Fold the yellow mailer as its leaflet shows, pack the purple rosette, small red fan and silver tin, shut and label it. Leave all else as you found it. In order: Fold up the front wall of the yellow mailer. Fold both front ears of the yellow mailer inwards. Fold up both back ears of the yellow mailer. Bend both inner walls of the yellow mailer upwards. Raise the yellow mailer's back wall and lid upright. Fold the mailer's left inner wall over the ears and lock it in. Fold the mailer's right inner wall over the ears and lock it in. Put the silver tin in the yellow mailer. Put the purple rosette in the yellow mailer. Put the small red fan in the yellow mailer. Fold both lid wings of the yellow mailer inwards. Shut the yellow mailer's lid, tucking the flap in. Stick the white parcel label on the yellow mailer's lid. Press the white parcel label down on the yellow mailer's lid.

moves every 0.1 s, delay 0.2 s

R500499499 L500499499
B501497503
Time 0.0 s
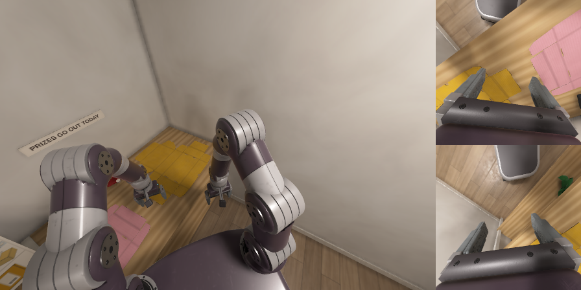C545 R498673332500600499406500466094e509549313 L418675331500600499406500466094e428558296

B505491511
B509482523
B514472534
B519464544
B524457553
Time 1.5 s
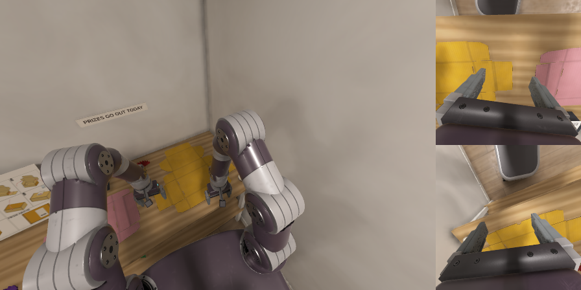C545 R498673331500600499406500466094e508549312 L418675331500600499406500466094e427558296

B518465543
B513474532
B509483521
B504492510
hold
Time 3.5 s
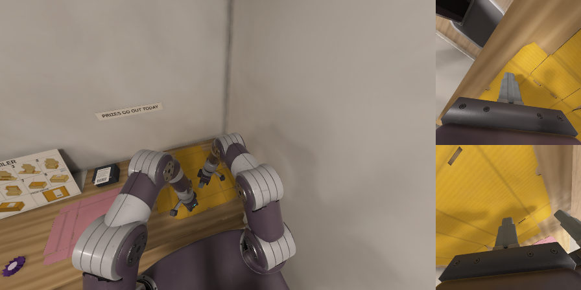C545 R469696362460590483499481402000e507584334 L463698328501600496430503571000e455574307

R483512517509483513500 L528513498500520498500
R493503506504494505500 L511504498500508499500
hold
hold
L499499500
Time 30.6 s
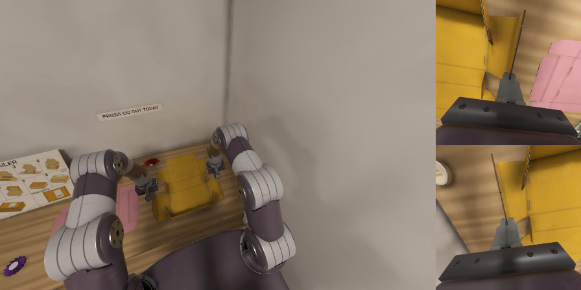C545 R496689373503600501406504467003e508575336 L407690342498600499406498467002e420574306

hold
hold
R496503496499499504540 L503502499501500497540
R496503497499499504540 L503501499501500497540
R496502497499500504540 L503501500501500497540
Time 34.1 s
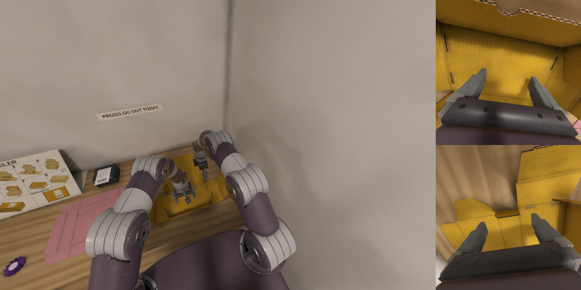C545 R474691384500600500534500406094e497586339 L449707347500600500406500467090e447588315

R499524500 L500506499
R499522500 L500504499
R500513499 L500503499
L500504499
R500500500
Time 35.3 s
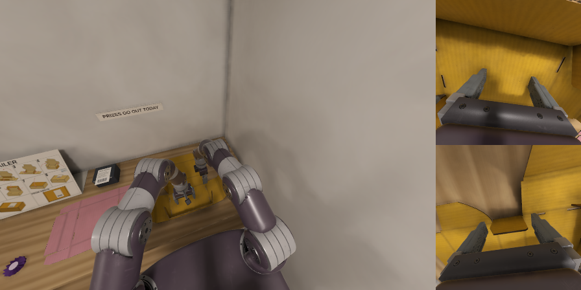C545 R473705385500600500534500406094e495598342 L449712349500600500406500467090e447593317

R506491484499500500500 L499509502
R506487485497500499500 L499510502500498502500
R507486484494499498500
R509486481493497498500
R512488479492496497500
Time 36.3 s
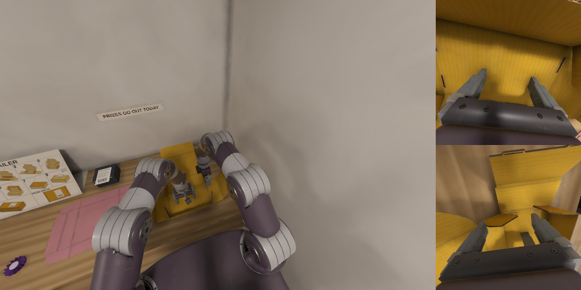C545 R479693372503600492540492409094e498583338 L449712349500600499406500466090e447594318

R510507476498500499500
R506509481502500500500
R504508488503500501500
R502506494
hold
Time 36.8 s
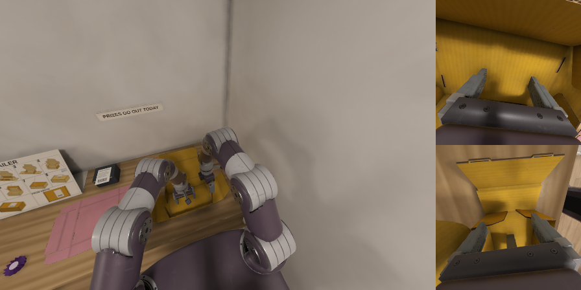C545 R483693361501600496543496410094e500576333 L448712350500600500406500466090e447593318

hold
R500507497500500499460 L500508498500501500468
R499509496501501500460
R498510495501503501460 L500508498
R496506496502505501486
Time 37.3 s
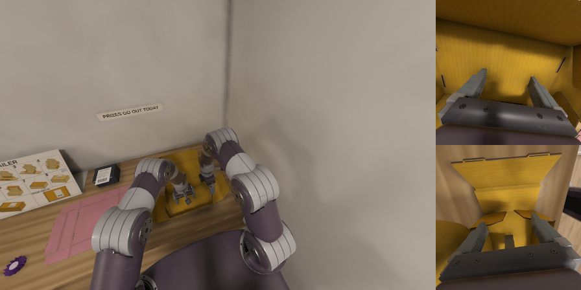C545 R483693361501600497543496410079e499577333 L449712350500600500406500467061e447594317

R494504496502506501500
R494504495501506500500 L499503497
R497504495500504500500 L498482497
L496456496
L496439497
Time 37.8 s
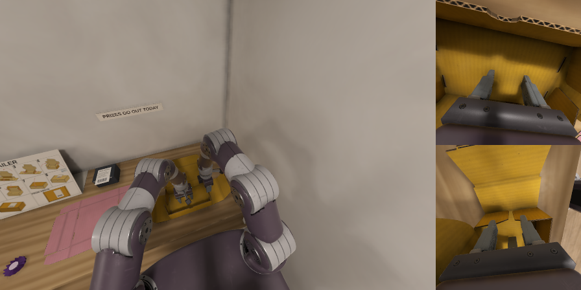C545 R481695360500600500536500407050e498576331 L449712349500600500406500467058e447593317

L494438495
L483447490
L469459483499499500500
L456474477
L448486472
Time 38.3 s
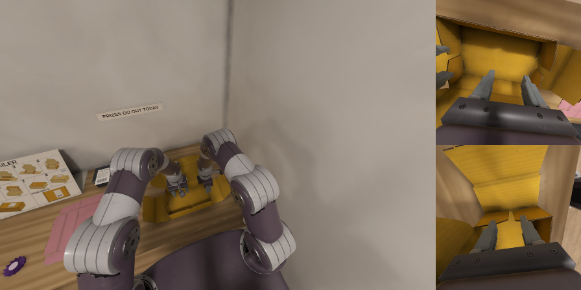C545 R481695359499600500535500406050e498576330 L444685346500600501406500467058e444570307

L445492471
L443494472
L443497473499500500500
L442500475
L442502477500500500500
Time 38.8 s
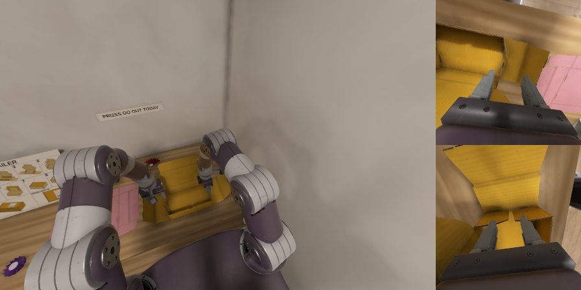C545 R481695359500600500535500406050e498576331 L415677332501600501406501466058e424561296

L443505478500500499500
L453518481501500498500
L465534486501500497500
L482548492501500497500
Re499504501 L495553497502500497500e476542515
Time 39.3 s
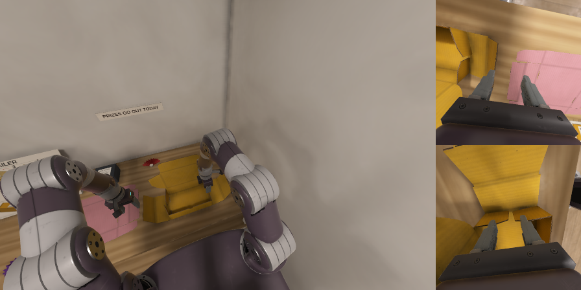C545 R481695359500600500535501406050e499576331 L387683322506600502406506467058e404568292

L501536498502500498500
hold
L502500499
L502499500
hold
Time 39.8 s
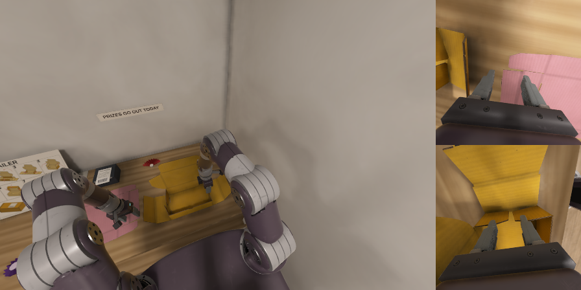C545 R482696359500600500535500406050e499577330 L385701320510599503406511467058e398581296

hold
L501499500
L502499501
hold
hold
hold
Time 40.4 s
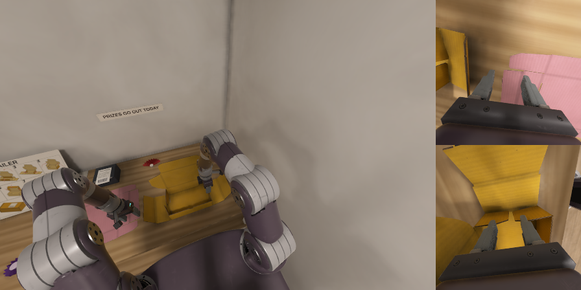C545 R481695359500600500535500406050e499577330 L385701321510599504406510467058e398581296

R501505498 L515511504501500495500
R501506498 L529522509503500491500
R501507498 L534520512504500490500
L533511511504500489500
L530500510506500482500
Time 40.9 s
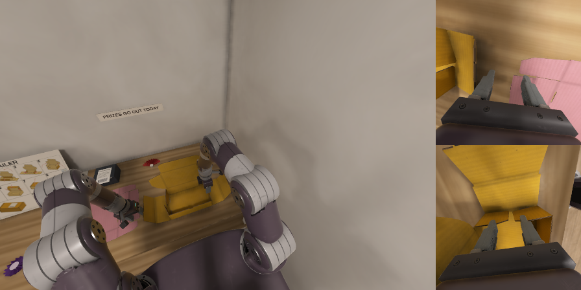C545 R481696359500600500535501406049e498577331 L392707324518598506407519467058e399585299

L527490509509500474500
L526482507511500474500
L531479505509499477500
L535482504507500482500
L536484504505500486500
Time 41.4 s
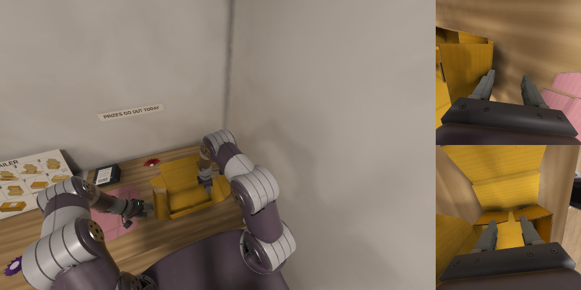C545 R481696360500600501535501406049e499577331 L409703329555581519423558472058e396592297

L537487504501500497500
L539489503497500508500
L542492502494500517500
L540496501491501522500
L528502500485504521500
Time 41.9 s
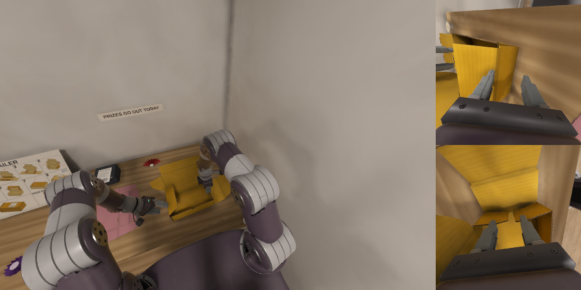C545 R481696359500600501535501406050e499577331 L428696331553583519422556472058e409583300

L515508499481505516500
L507514500479505514500
R501504497 L502516500480504514500
L496515498482503513500
L491514495483502511500
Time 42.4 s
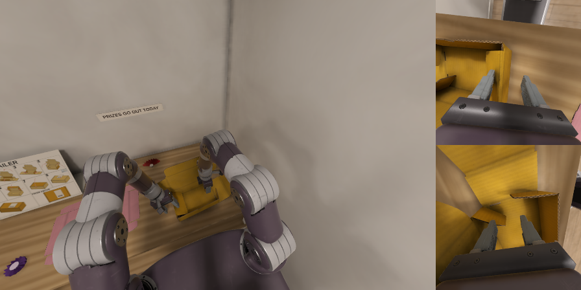C545 R481696359499600501534501406050e498577330 L436699330525596487408520467058e427580312

L487514492484501508500
L485514490484500505500
L488510491484500502500
L493509491484500499500
L496507492489500499500
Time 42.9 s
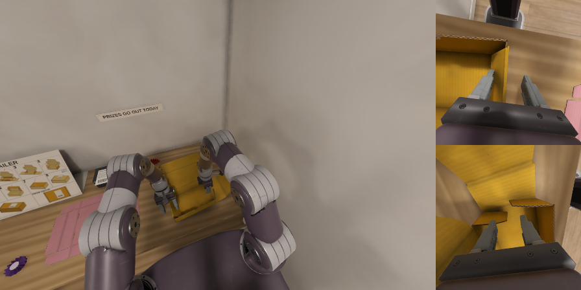C545 R481696359499600501535501406050e498577331 L432703329516591461406503466059e428591318

hold
hold
hold
L496503495
L496503495498501502500
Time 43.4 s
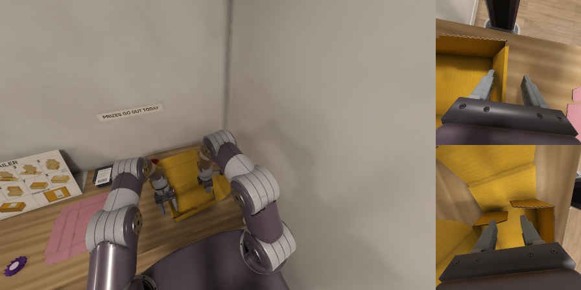C545 R481696359499600501535502406050e498577331 L432704328519587454406502466059e428595319

hold
L497502496
hold
L497502497499500501460
L497503497499500501460
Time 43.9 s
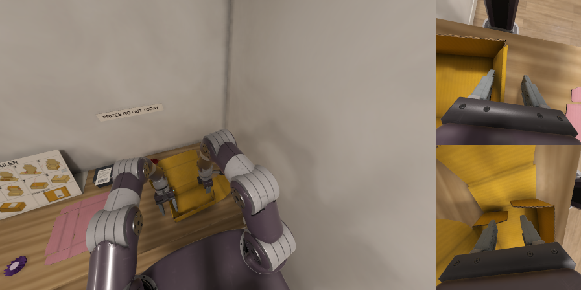C545 R481696359499600501534502406050e498577331 L432704328518587454406501466058e428595319

L497506497499501501460
L497508496498501501477
L498511497
R501506498498500499500 L499511497
hold
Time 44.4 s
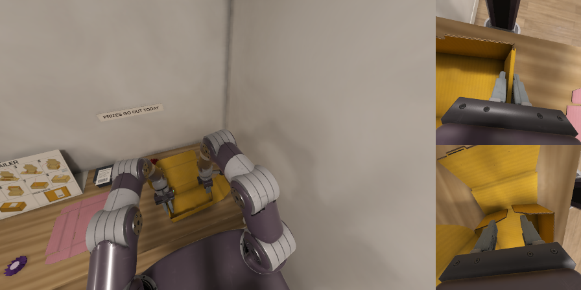C545 R481696360499600502534502406050e498577331 L431705328519587455407502464015e427596320

hold
hold
hold
L499514497499504501509
L499517497
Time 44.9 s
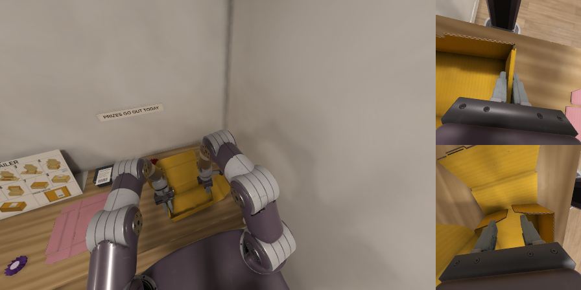C545 R481696360499600502534502406050e498577332 L431705329519587454407501463014e427596320

L499517497498503501509
L500515497
L500514497497502500509
L500514496
hold
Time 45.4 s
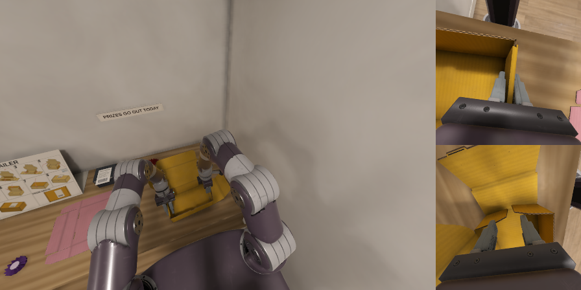C545 R481696360499600502534502406050e498577332 L431709329517589458406501465018e428598321

L501511495
hold
hold
R501506499
L501510494
